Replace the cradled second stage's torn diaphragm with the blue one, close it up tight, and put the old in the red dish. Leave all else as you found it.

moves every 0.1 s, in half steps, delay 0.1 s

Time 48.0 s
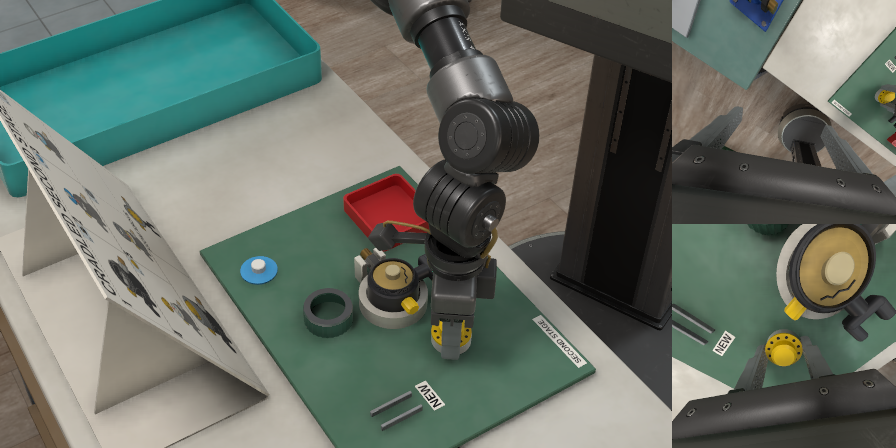C545 R526754453500600500513500599046e515661511 L596701417500600500420500560110e651623446

hold
hold
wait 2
R500480500
R500460500
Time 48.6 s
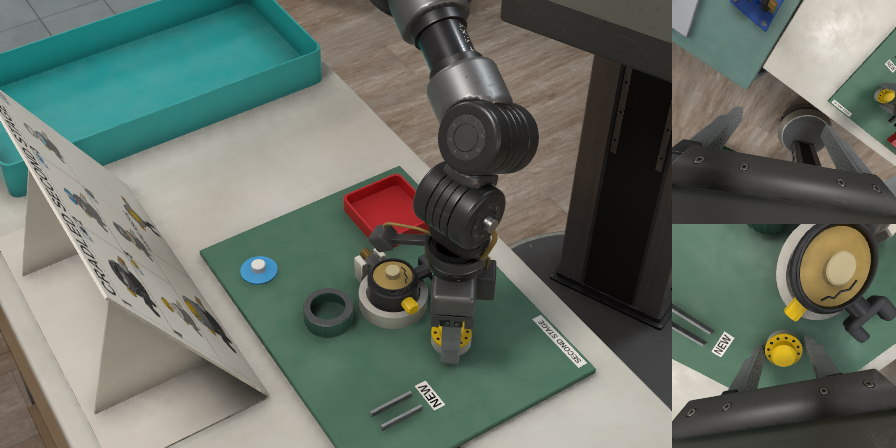C545 R526754453500600500513500599056e515662511 L596701417500600500420500560110e651623446

R498438501
R495428506
R477430523
R456442542500500500476
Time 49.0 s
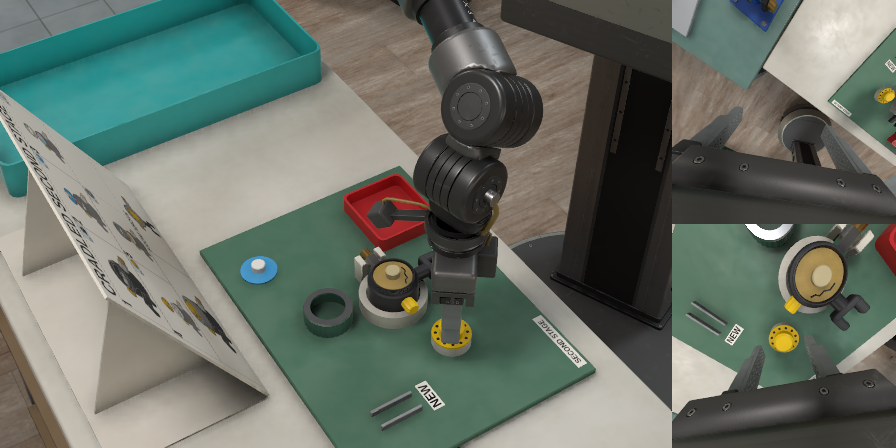C545 R526743453500600500513500599056e515654513 L596701417500600500420500560110e651623446

R440458554
R438470558
R450486547
R467496533
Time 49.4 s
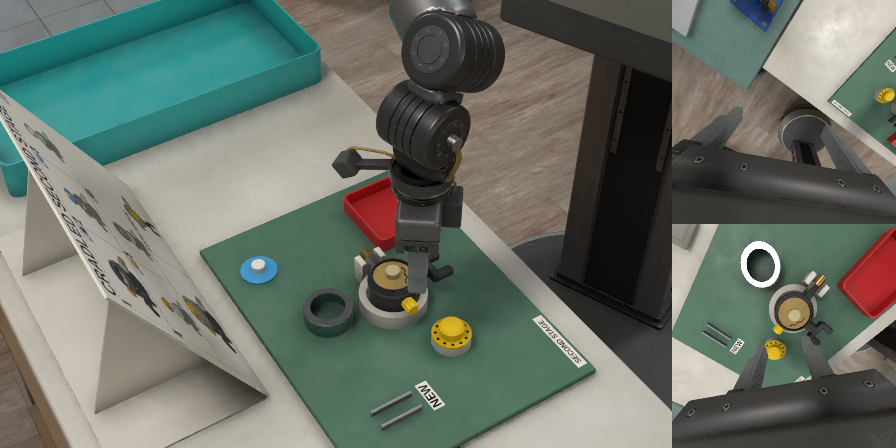C545 R515734463500600499513501599041e503644523 L596701417500600500420500560110e651623446

R480504521
R488508511
R493508505
R497506502
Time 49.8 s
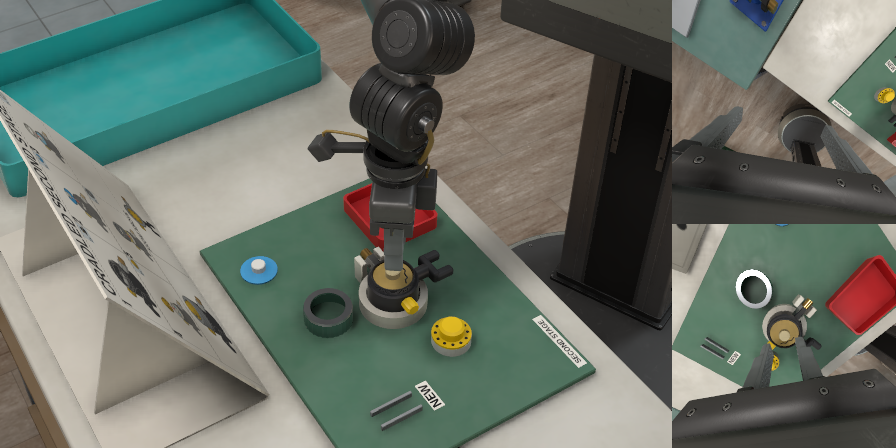C545 R510734468500600500513500599032e497643527 L596701417500600500420500560110e651623446

hold
hold
hold
R501516502
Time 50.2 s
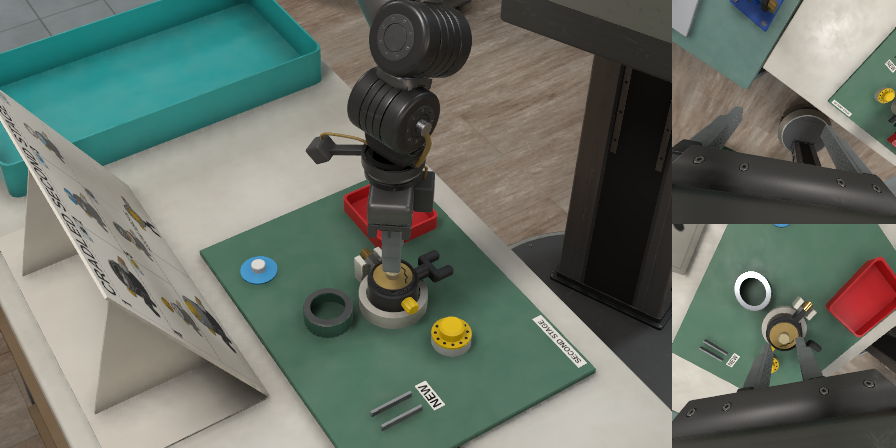C545 R510735468500600500513500599032e496644527 L596701417500600500420500560110e651623446

R501532502
R498534501
R498524501
R500516500
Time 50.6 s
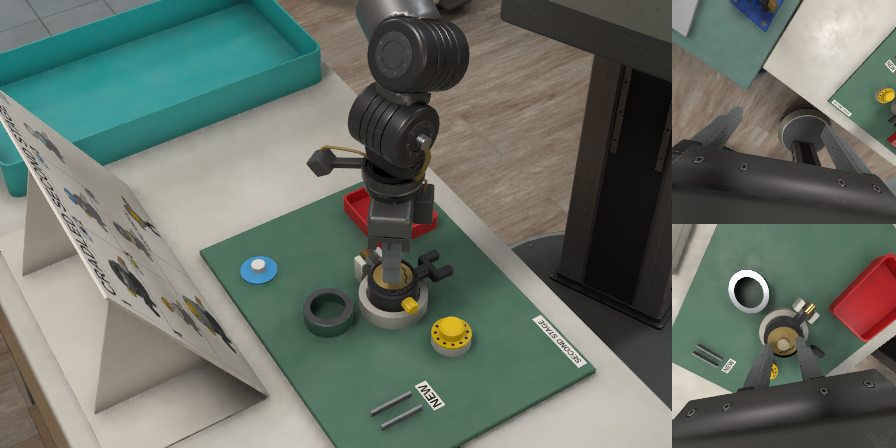C545 R510740468500600500513500599032e496647526 L596701417500600500420500560110e651623446

R500510500
hold
hold
R500500500500500500468
hold
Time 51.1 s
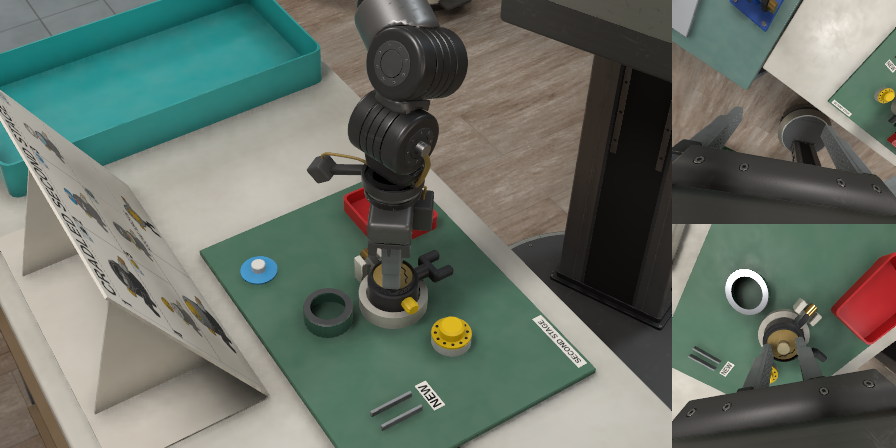C545 R510742468500600500513500599032e495648525 L596701417500600500420500560110e651623446

hold
hold
hold
hold
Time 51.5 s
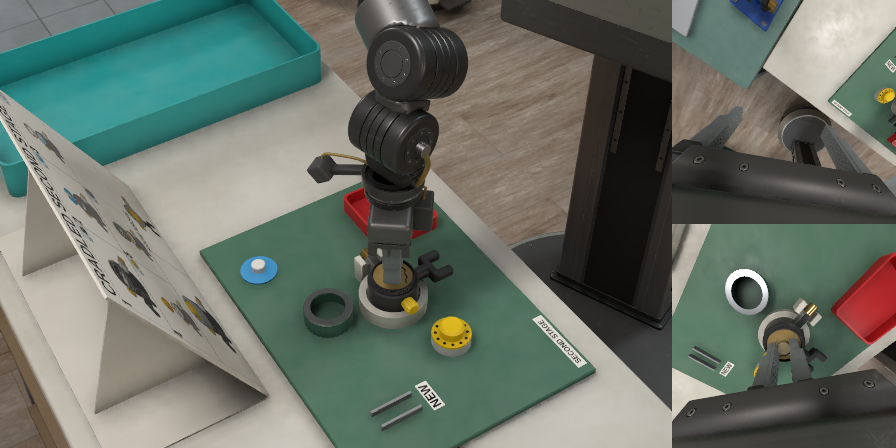C545 R510742468500600500513500599016e495648525 L596701417500600500420500560110e651623446

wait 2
R499480503
R495464506
R472468527
R449488553
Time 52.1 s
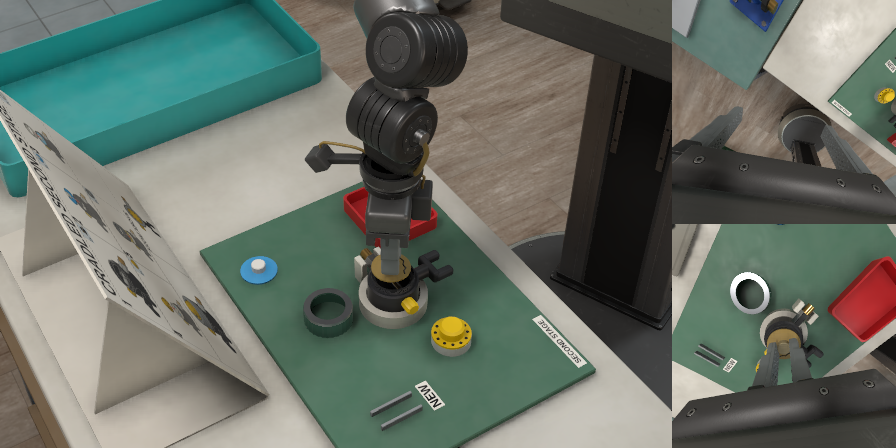C545 R509738469500600500513500599016e495646526 L596701417500600500420500560110e651623446

R429508569
R423524575
R430540571
R443548559
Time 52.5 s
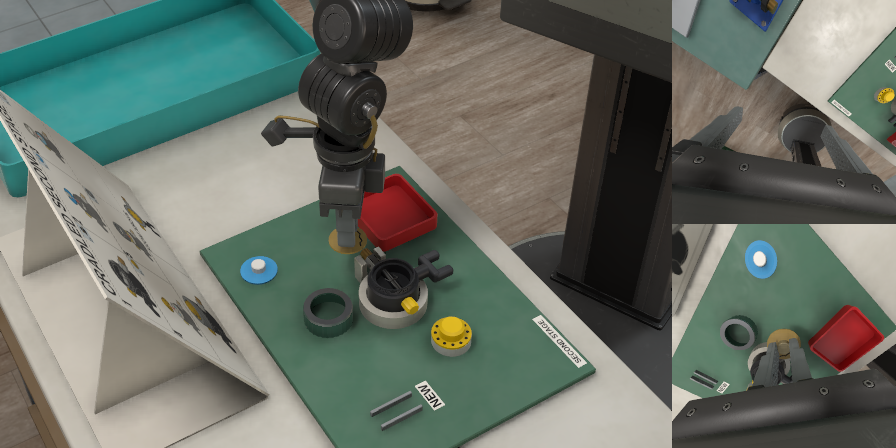C545 R495740483500600500513500599016e483644537 L596701417500600500420500560110e651623446

R466552536
R487550514
R498538501
R501526497
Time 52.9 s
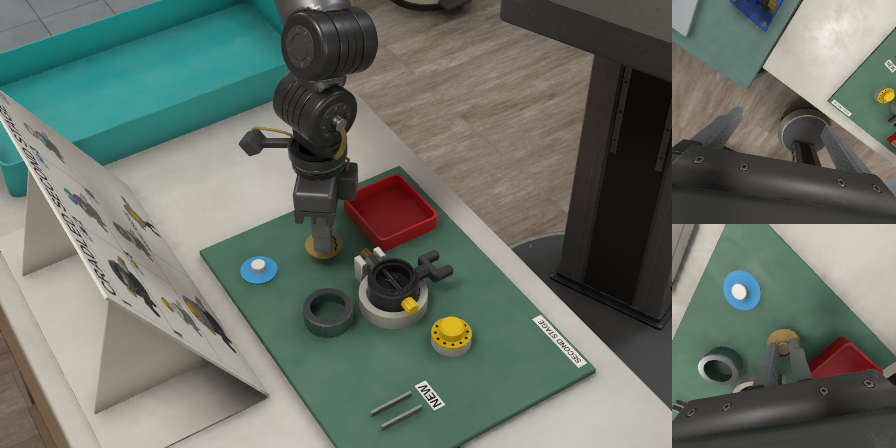C545 R489750489501600500513500599016e475650543 L596701417500600500420500560110e651623446

R500516500
R501510502500500500510
hold
hold
